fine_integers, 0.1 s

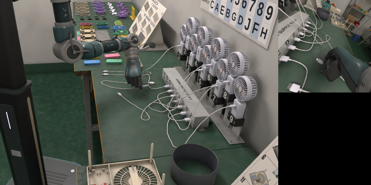R 188 -476 823, 4 -24 -97, -99 -17 0, 0, tips 18 38 106, 20 52 108, 7 45 63, -10 41 56, -22 41 51. Base. Camera -937 -695 1470, 85 17 -51, 22 -97 4
18822,-47627,82281,22701,-19118,2759,0,1801,3836,10604,1995,5240,10779,670,4466,6334,-974,4116,5646,-2157,4103,5119,0,0,0

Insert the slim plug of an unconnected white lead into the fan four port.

18843,-47622,82528,22699,-19116,2758,0,1896,4948,9976,2108,4143,10050,672,4481,6329,-1055,4183,5608,-2126,4110,5079,0,4,-2
